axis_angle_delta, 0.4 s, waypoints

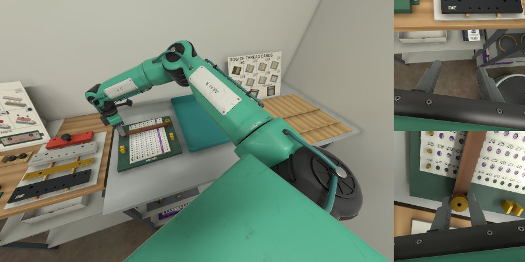R 714 -42 855, -1 1 -100, -100 -8 1, 27. L 467 433 932, 50 -35 -79, -57 -82 0, 60. Base. Head -39 46. Camera 116 -49 1344, 53 -44 -72, -63 -77 0

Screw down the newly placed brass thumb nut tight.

right position: 0.0 -0.1 -0.1; rotation: -0.06 0.04 1.00 6.4; gripper: 4.1
left position: 0.0 0.0 0.0
base: 0.0 0.0 0.0
